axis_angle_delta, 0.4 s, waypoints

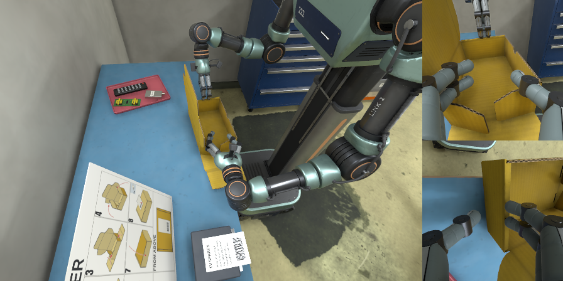R 389 -138 76, -3 44 -90, -8 89 45, 31, tips 0 -24 145, 12 24 146, -12 23 147. L 367 100 85, -1 -99 -16, -99 3 -14, 47, tips 0 32 145, 12 -32 147, -12 -33 147. Base. Camera 516 517 662, -15 -57 -81, -98 18 6

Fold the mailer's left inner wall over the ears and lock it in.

right position: -0.1 0.2 -1.2; rotation: -0.95 0.21 -0.22 1.9; thumb: 0.0 0.0 0.0; index: 0.0 -0.2 0.3; middle: 0.0 -0.1 0.2
left position: 0.3 5.7 1.4; rotation: 0.21 0.92 0.34 0.5; gripper: 5.0; thumb: 0.0 0.2 0.1; index: 0.0 -0.1 0.0; middle: 0.0 0.0 0.0
base: 0.0 0.0 0.0
